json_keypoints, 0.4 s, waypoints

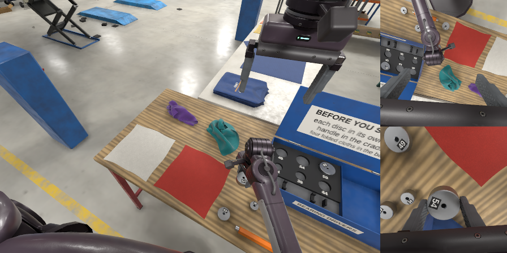R 480 -92 102, 1 -1 -100, 83 56 0, 53. L 440 -53 550, 0 0 -100, 0 100 0, 110. Base. Head 17 49. Camera 130 22 758, 63 20 -75, 30 -96 0
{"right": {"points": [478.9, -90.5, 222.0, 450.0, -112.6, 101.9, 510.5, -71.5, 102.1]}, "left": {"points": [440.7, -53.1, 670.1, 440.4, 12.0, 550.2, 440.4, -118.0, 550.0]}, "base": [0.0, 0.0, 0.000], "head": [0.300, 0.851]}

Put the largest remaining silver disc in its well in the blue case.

{"right": {"points": [510.5, -140.7, 264.9, 492.9, -168.0, 145.0, 539.0, -122.9, 145.2]}, "left": {"points": [440.9, -53.1, 670.0, 440.6, 12.0, 550.1, 440.7, -118.0, 550.0]}}
